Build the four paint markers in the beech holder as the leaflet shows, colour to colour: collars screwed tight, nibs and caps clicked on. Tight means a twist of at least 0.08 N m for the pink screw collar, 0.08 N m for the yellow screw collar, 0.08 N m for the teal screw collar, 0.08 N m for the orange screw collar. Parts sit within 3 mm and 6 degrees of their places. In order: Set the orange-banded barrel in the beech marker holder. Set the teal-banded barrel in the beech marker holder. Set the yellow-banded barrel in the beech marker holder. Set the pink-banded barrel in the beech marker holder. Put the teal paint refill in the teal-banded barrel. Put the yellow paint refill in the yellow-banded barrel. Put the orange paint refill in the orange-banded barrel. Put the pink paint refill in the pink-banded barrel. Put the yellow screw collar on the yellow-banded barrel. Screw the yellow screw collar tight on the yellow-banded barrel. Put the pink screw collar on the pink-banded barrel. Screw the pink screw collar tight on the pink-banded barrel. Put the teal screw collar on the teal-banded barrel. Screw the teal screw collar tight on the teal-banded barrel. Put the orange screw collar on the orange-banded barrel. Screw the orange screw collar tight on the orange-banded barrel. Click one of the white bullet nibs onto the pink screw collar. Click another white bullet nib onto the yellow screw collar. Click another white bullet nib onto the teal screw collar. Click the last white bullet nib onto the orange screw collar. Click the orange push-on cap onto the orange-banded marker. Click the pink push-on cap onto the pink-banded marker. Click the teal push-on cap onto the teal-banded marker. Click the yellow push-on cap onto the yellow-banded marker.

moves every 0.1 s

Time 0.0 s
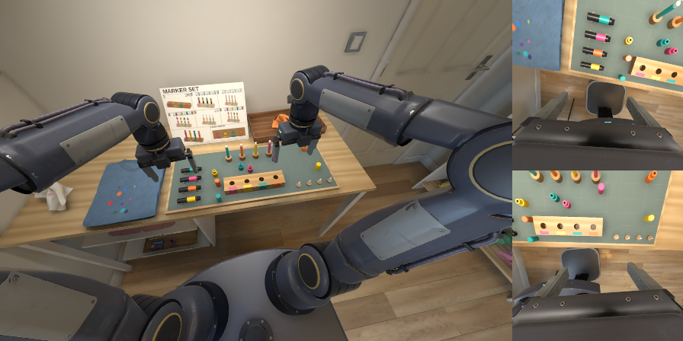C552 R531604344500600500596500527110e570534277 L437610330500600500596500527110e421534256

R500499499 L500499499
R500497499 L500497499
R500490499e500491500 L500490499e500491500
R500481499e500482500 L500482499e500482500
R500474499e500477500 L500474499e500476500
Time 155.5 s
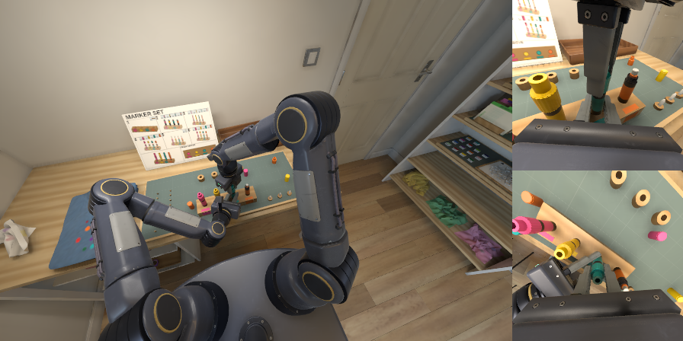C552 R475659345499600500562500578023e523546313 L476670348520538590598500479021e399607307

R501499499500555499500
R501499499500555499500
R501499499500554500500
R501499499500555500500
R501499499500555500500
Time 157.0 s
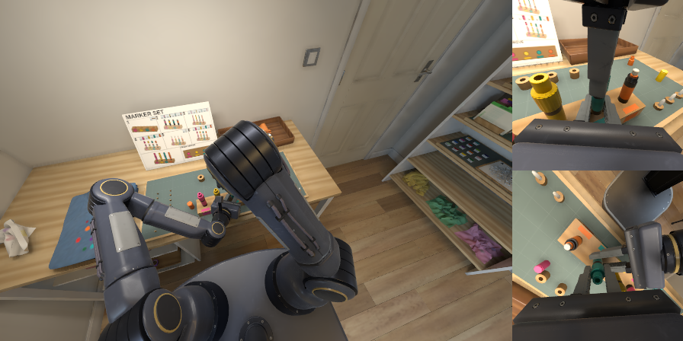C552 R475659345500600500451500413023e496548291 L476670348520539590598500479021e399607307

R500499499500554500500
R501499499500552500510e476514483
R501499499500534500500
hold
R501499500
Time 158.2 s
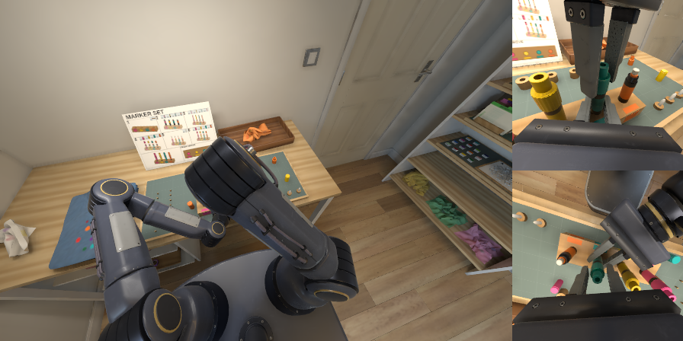C552 R475659345501600499428500430033e491550287 L476670348520539590598500479021e399607308

R501500499500446500500
R501500499500444501500
R501499499500444501500
R501499499500444500500
R501499499500445500500
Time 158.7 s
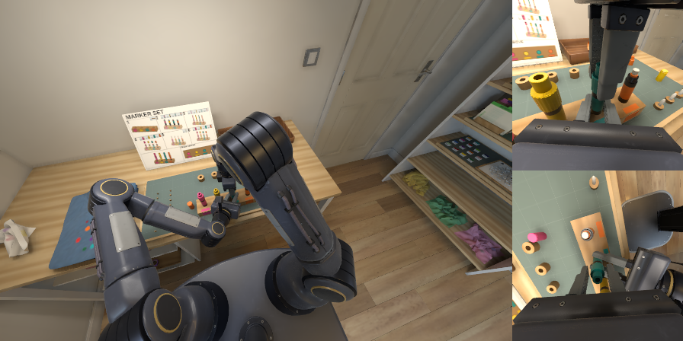C552 R475659345500600500520500402033e501546295 L476670348520539590598500479021e399607307

R500499500500446500500
R501499500500446500500
R501500499500446500500
R501500499500444500500
R501499499500446500500
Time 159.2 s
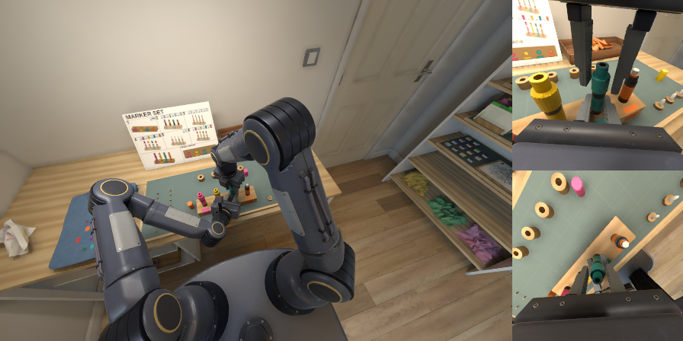C552 R475659345500600500593500463033e510545303 L476670348520539590598500479021e399607307

R501499499500445500500
R501499499500446500500
R500500499500445500500
R500500499500445500500
R501499499500446500500
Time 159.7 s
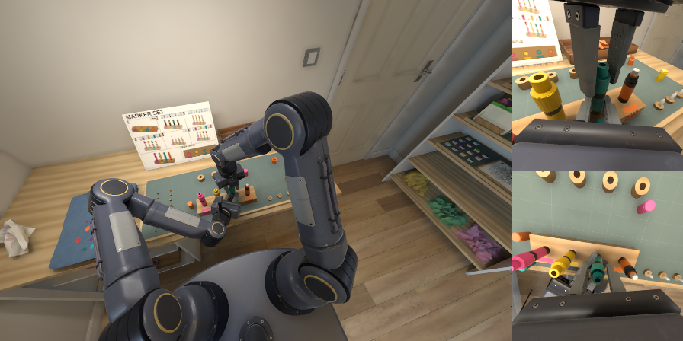C552 R475659345500600500587500550033e519546310 L476670348520539590598500479021e399607307

R501499499500446500500
R501499499500445500500
R500500499500444500500
R500500499500446500500
R501500499500445500500
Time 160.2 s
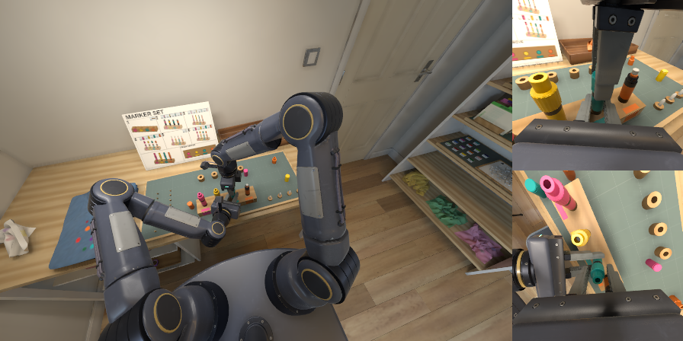C552 R475659345500600500506500600033e527548317 L476670348520539590598500479021e399607307

R501499499500445500500
R501499499500445500500
R500499499500445500500
R500500499500446500500
R501500499500444500500
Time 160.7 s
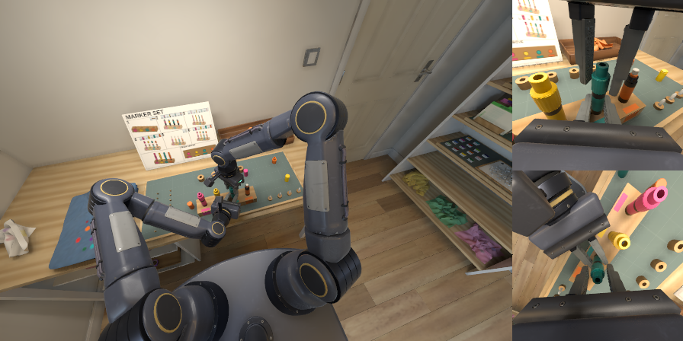C552 R475659345500600500414500552033e533553323 L476670348520539590598500479021e399607307

R501500499500444500500
R501499499500445500500
R500499499500447500500
R500499499500451500486
R500500499500468501500
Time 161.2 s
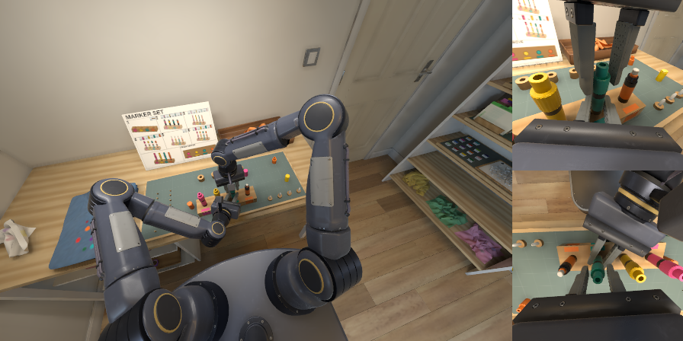C552 R475659345501600500409500459033e539558329 L476670348520539590598500479021e399607307

R501500499500485501500
R501500499500495500500
hold
hold
hold
hold
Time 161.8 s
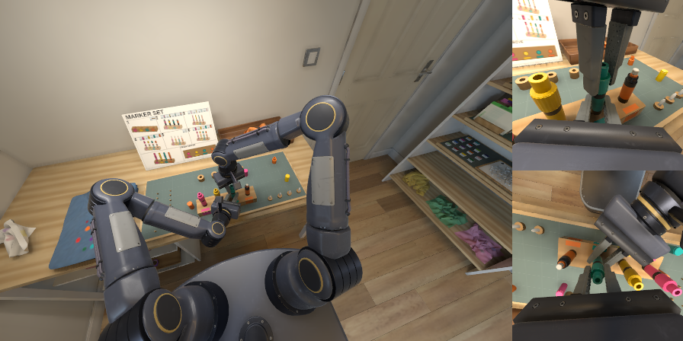C552 R475659345500600500415500447023e540559330 L476670348520539590598500479021e399607307

R501499499500522500500
R501499499500544500500
R500499499500554500500
R500499499500556499500
R500499499500556499500
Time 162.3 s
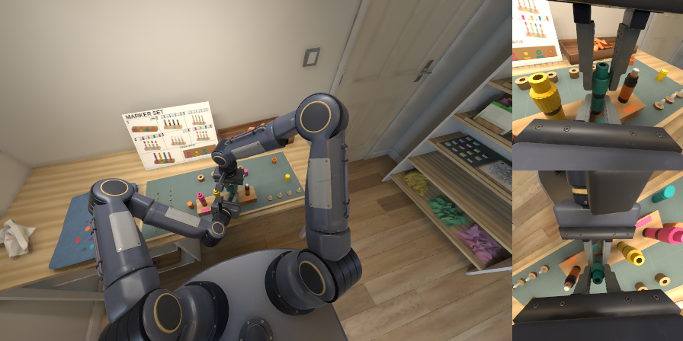C552 R475659345500600500403500524023e536555326 L476670348520539590598500479021e399607307

R501499499500556500500
R501499499500555500500
R501499499500555500500
R500499499500555500500
R501499499500556499500
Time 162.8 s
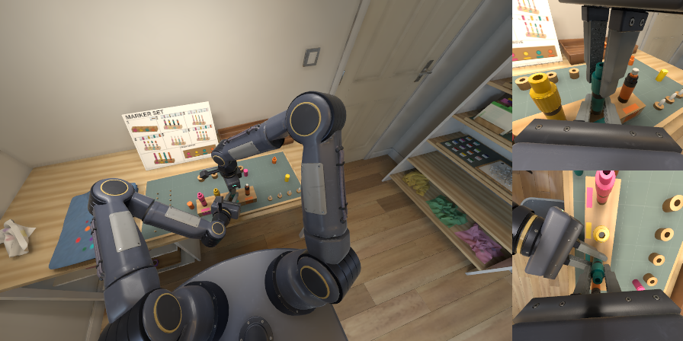C552 R475659345500600500467500595023e530550320 L476670348520539590598500479021e399607307

R501499499500556500500
R501499499500556500500e483493486
R501499499500556500500
R500499499500554500500
R501499499500555500500
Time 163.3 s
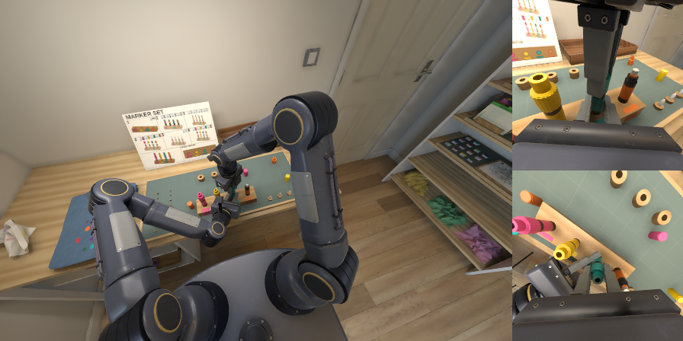C552 R475659345500600500554500584023e522546313 L476670348520539590598500479021e399607307

R501499499500555500500
R501499499500556500500
R500499499500554500500
R500499499500555500500
R500499499500555500500
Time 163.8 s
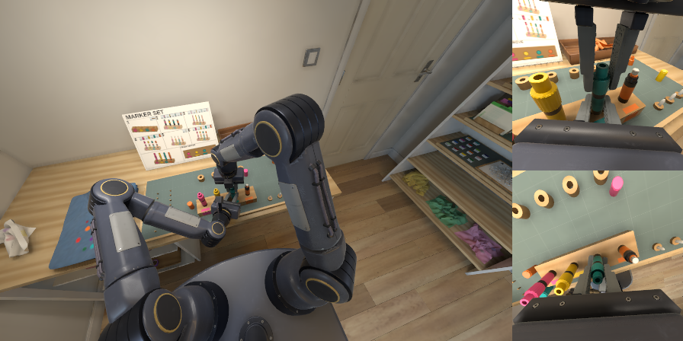C552 R475660345500600500600500501023e514545306 L476670348520539590598500479021e399607307

R501499499500556500500
R501499499500555500500
R501499499500555500500
R500499499500556500500
R500499499500554500500
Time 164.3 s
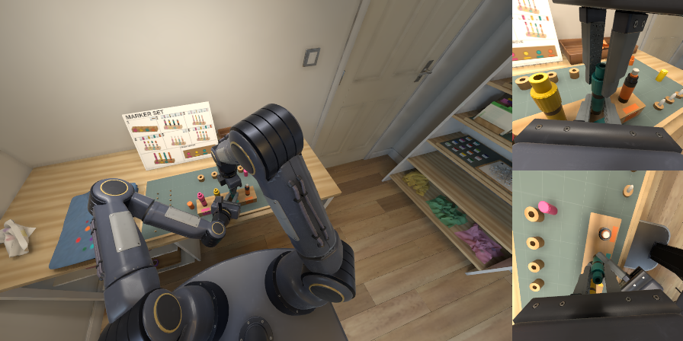C552 R475660345500600500546500411023e504545298 L476670348520539590598500479021e399607307

R500499499500554500500
R501499499500555500500
R500499499500556500500
R500499499500555500500
R500499499501551500500
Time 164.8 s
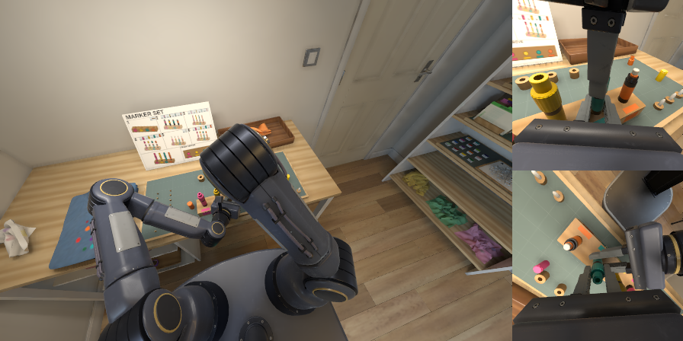C552 R475660345500600499451500413023e494548290 L476670348520539590598500478021e399607307

R501499499501533500500
hold
R501499500
hold
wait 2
R501499500500501500521 L501499499500500501520
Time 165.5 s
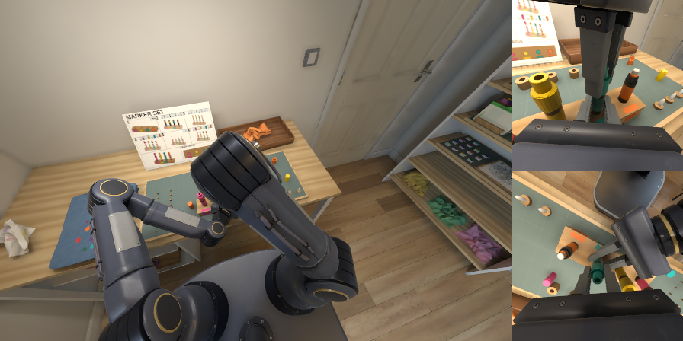C552 R475660345500600500435500424023e491550288 L476670348520539590598500478021e398607307

hold
hold
hold
hold
hold
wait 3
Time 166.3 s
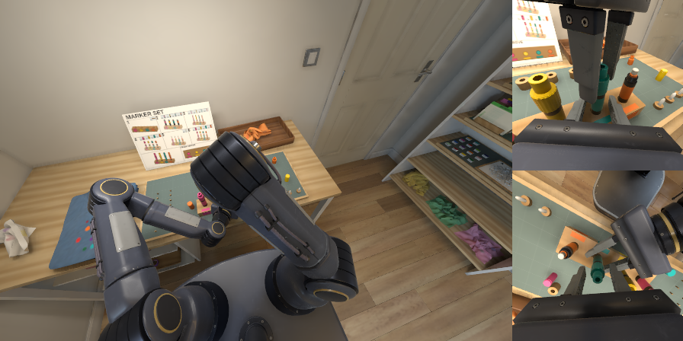C552 R475660345500600500434500424044e491550288 L476670348520539590598500478041e399607308

R501491499 L499497492
R501482499 L498494484
R501471499 L500491475e497505498
R503467502500498500500 L506491471e504511503
R512472513500492500500 L519493476e520515513
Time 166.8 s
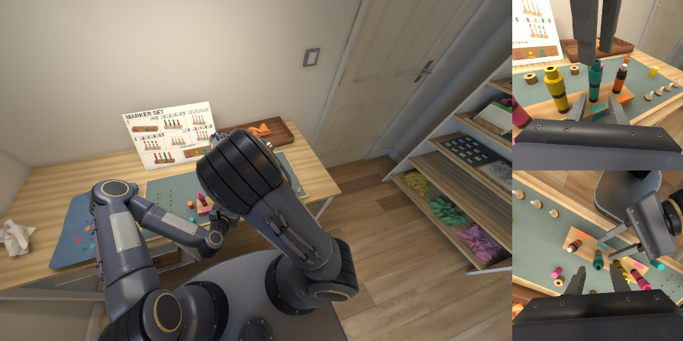C552 R476648346500600500436500423044e495546284 L477667338520539590598500478041e399608308

R521482524500485500500 L531495487
R530493534500470500500 L534498504
R533501538500456500500 L529499517
R534505538500448500500 L517500520
R532507536500446500500 L507500515500500499500
